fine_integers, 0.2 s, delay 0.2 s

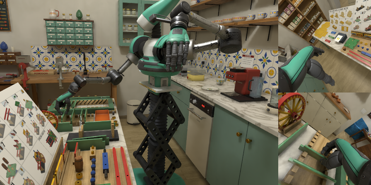R 595 -61 927, 1 1 -100, 98 -20 1, 14, tips 15 32 124, 24 61 125, 6 61 125, -10 40 66, -21 39 60. L 235 568 1279, 1 0 -100, -57 -82 -1, 96, tips 15 12 123, 21 -106 124, 4 -106 125, -13 -107 122, -28 -104 102. Base. Camera 614 1180 1366, -37 -89 -25, -92 38 2
59525,-6058,92719,-24279,-19919,-155,1403,1508,3235,12396,2361,6144,12536,627,6132,12534,-974,4034,6602,-2111,3863,6007,23518,56755,127910,-29981,9327,-193,9600,1509,1200,12308,2107,-10572,12421,400,-10627,12528,-1253,-10685,12156,-2815,-10442,10219,0,0,0

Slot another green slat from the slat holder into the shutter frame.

59458,-6046,92238,-24284,-19923,-175,130,1516,3799,12400,2365,5276,12545,627,5258,12542,-980,4039,6600,-2085,3856,6012,23514,56744,127918,-29980,9326,-194,9600,1509,1200,12309,2107,-10572,12421,400,-10627,12528,-1253,-10685,12156,-2816,-10442,10219,0,6,-1
